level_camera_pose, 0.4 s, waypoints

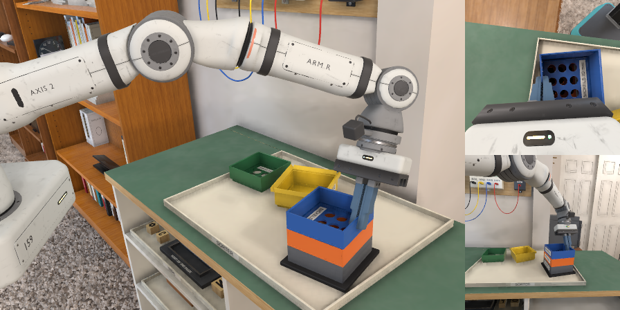R 172 429 643, -29 89 -34, -76 0 65, 2. Camera 537, -4 41 91, 100 9 0
R543607411471589466424500565002

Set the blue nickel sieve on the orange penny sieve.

R543608411471589465423501564000
